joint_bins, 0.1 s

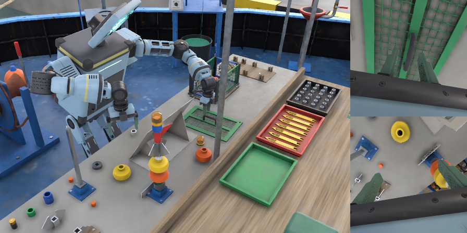R joints -30 135 51 105 -64 76 -98, 470 -263 348, 0 1 -100, 56 83 1, 110. L joints 95 56 -100 78 86 -69 26, 518 426 88, 0 0 -100, -3 100 0, 38. Torso joints 466. Base. Camera 1396 -1135 1300, -48 66 -58, 81 58 0

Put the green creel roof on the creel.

128 128 128 128 128 128 128 255 125 122 130 114 131 131 120 88 128 128 128 128
